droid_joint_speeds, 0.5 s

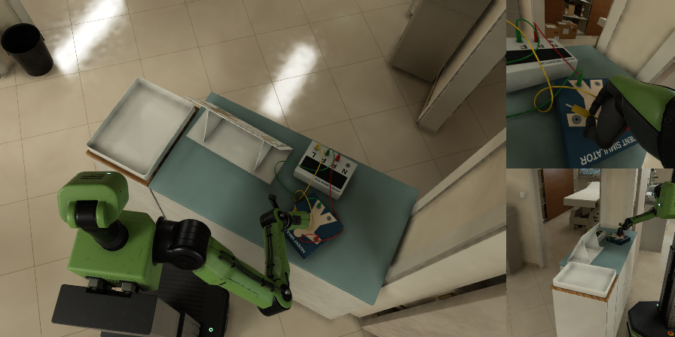R joints -25 45 102 -67 111, 335 -487 902, 24 2 -97, 12 -99 1, 0, tips 17 36 106, 19 54 108, 6 44 66, -10 42 58. Torso joints 874. Base. Camera -171 -323 2526, 39 1 -92, 11 -99 3

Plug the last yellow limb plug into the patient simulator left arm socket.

[-0.10, 0.12, 0.01, 0.35, -0.45, 1.00, 0.000, 0.000, 0.000, 0.000, 0.000, 0.000, 0.000, 0.000, 0.000, 0.000, 0.000, 0.000, 0.000, 0.000, 0.000, 0.000]
